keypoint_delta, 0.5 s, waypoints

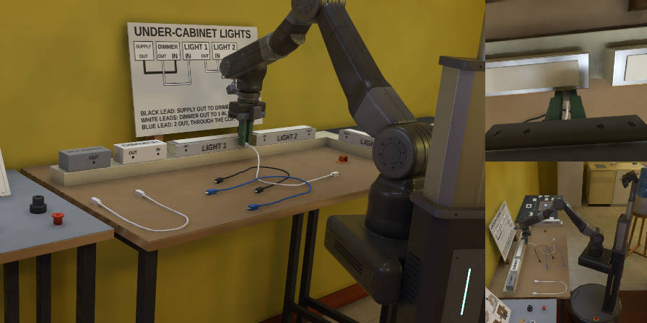R 40 424 1851, 0 100 0, 74 0 68, 11. Base. Camera 487, 2 25 97, 100 -8 0

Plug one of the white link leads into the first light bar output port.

R500500500489500486516500510 B500500500
